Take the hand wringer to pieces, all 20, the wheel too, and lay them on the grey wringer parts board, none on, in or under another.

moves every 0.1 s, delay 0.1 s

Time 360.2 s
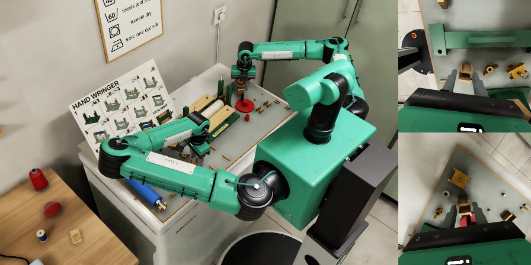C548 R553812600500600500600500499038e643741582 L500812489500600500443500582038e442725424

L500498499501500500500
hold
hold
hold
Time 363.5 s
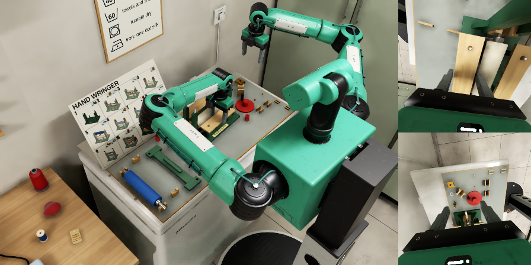C548 R561765600500600500576500435076e651725581 L523801540500600500424500565055e468722468

hold
L500499499500500500460
L500499499500500500460
L500499499500500500490
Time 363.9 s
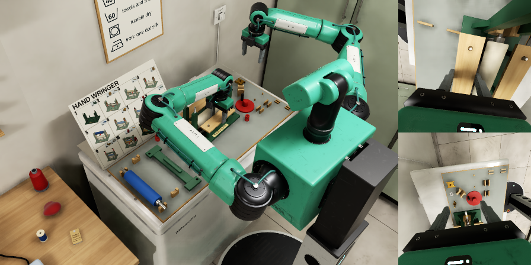C548 R561765600500600500576500435076e651725581 L523801540500600500424500565049e468722468

L500499499500500500490
L500498498500500500490
L500492498e501495500
L500486498e501491499
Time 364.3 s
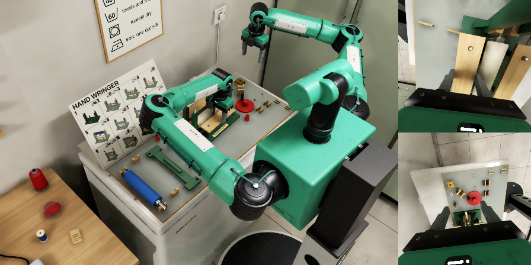C548 R561765600500600499576500435076e651725581 L523800540500600500424500565048e468721468

L500484499
L500485498
L500490498
hold
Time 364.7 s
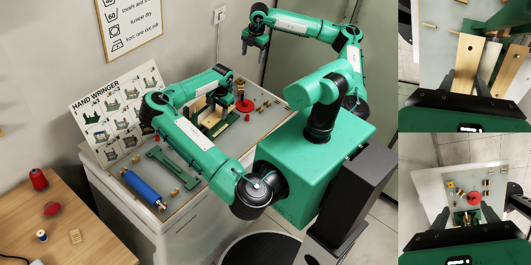C548 R561765600500600500576500435076e651725581 L523795540500600500424500565048e468718467

L500499499
hold
L501499498
L506497494
L513495490501501500500
L524497484501502500500
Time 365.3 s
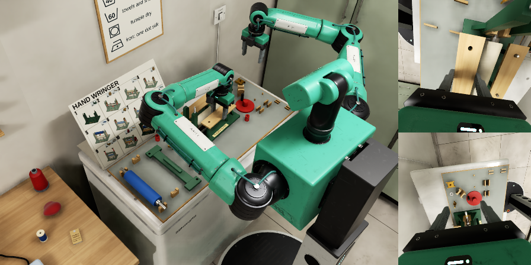C548 R561765600500600499576500435076e651725581 L525794539500600500424500565048e468717467

L531503479500502500500
L529515480500502500500
L522528484500502500500
L514539489499502499500
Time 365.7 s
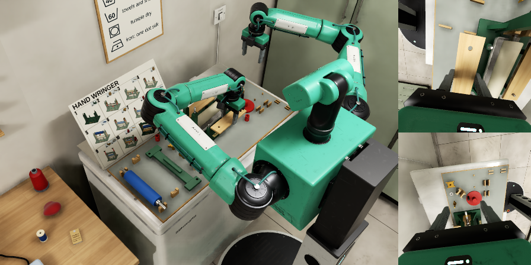C548 R561765600500600500576500435076e651725581 L536798531500600501426499567048e470719470

L508544493500502499500
L504539497500502500500e505520508
L501529498
L500518498
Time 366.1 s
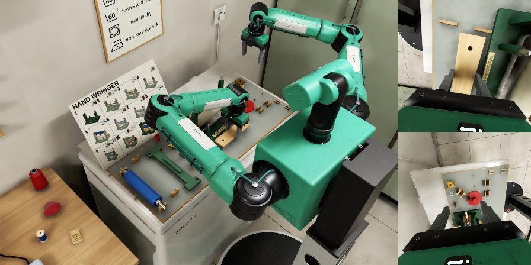C548 R561765600500600499576500435076e651725581 L539815529500600500428500569048e472728474

L500509498501500500515
L500503499501500500507
hold
hold
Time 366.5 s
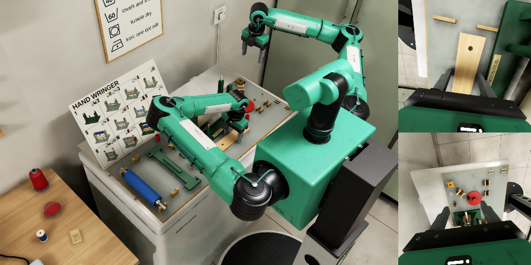C548 R561765600500600500576500435076e651725581 L539819529500600500428500569056e472729474

hold
hold
L500489499
L498478500
L491465505
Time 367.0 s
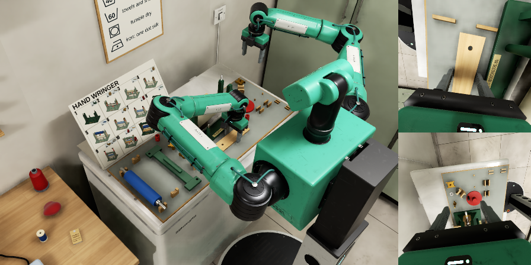C548 R561765600500600499576500435076e651725581 L539817529500600500428500569055e472727473

L484458510500499500500
L477456516500498500500
L472459520
L466466524500498500500
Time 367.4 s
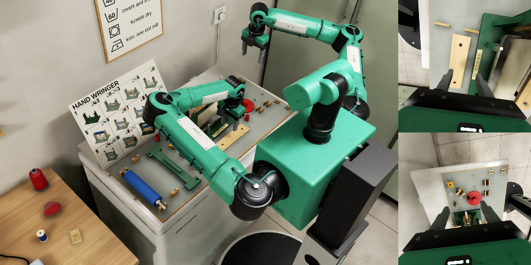C548 R561765600500600500576500435076e651725581 L532800535500600501427499568055e469719469

L462474527
L459482529500498500500
L458486531
L460492530500499500500
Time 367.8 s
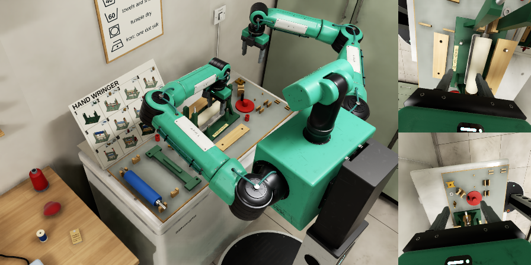C548 R561765600500600500576500435076e651725581 L516790547500600500425500566055e469718468

L464495526500499500500
L474498518
L483498512501499501500
L492499505
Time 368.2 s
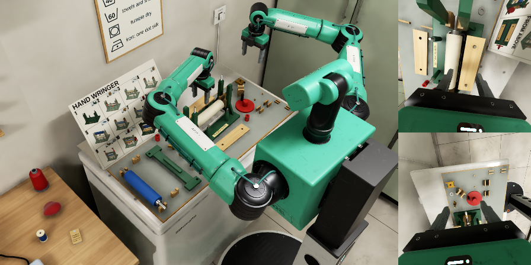C548 R561765600500600499576500435076e651725581 L502788558501600500424501565055e470721471

hold
hold
hold
L500506499
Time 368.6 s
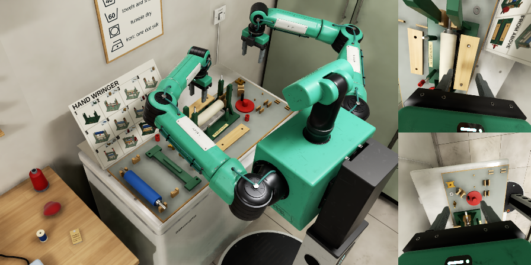C548 R561765600500600500576500435076e651725581 L501788559500600500424500565055e470721471

L500515499
L500523499e502511504
L500527499
L500521499
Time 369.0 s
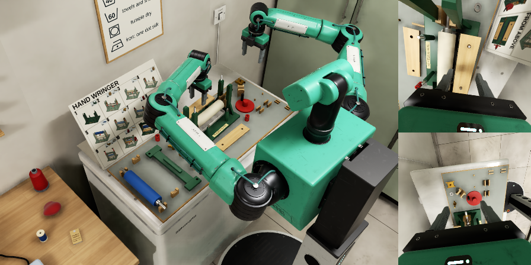C548 R561765600500600500576500435076e651725581 L501796559500600500424500565055e471724472

L500514498
L500505498
L500501498
hold
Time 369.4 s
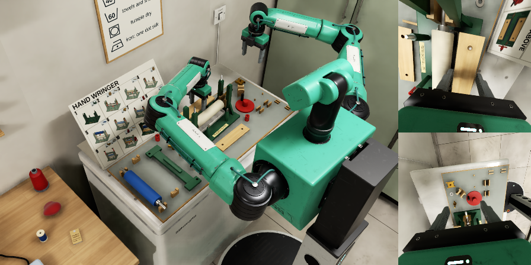C548 R561765600500600500576500435076e651725581 L501801559500600500424500565055e471727472

L500499499500500500460
L500499499500500500460
L501499498500500500460
L500499498501500500490
